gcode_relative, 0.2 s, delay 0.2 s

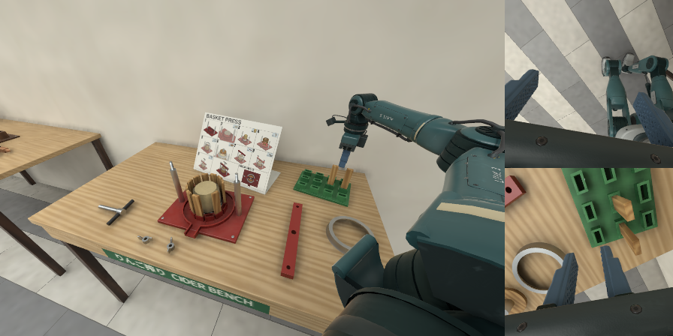R 377 -657 192, 1 0 -100, 35 -94 0, 28. L 363 327 391, -1 -1 -100, -15 -99 1, 110. Base. Head -35 34. Camera 101 -51 551, 68 -48 -56, -58 -82 0

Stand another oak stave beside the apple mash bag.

M100 (base) -22.7 -20.2 2.4
